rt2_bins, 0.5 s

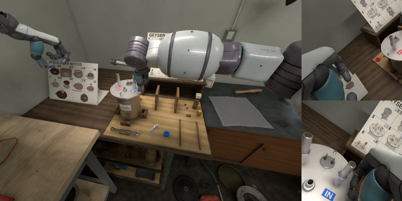R 737 160 230, 1 1 -100, 100 0 1, 1, tips 24 39 134, 28 67 135, 9 55 91. L 633 514 370, 0 1 -100, -98 20 0, 16, tips 24 -33 133, 26 -83 135, 8 -55 93. Base. Head 11 40. Camera 226 15 578, 76 14 -64, 19 -98 0

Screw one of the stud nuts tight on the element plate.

0 128 128 128 128 128 128 248 120 128 128 136 128 128 128 128 128 128 128 128 128 128 128 222 128 128 128 128 128 128 128 128 128 128 128 128 128 128
